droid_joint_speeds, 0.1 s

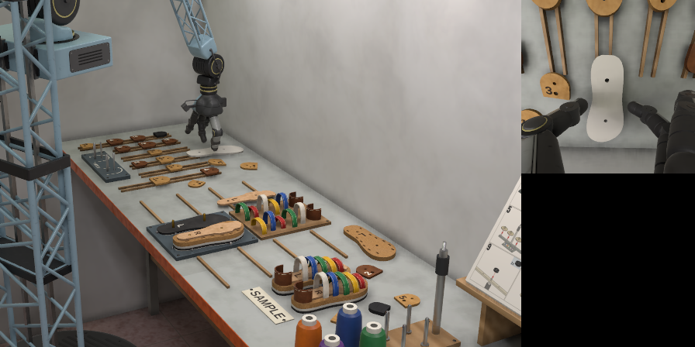R joints -8 76 -5 81 13 24 -69, 776 61 48, 0 0 -100, 44 90 0, 67, tips 0 -47 173, 30 119 162, 0 44 175, -30 124 157. Torso joints 789. Base. Camera -1354 -1748 1020, 75 56 -36, 60 -80 1

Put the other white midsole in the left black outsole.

[-0.16, 0.14, -0.15, -0.14, -0.06, 0.11, 0.11, 0.56, 0.000, 0.000, 0.000, 0.000, 0.000, 0.000, 0.000, 0.000, 0.000, 0.000, 0.000, 0.000, 0.001, 0.000, 0.000, 0.00]
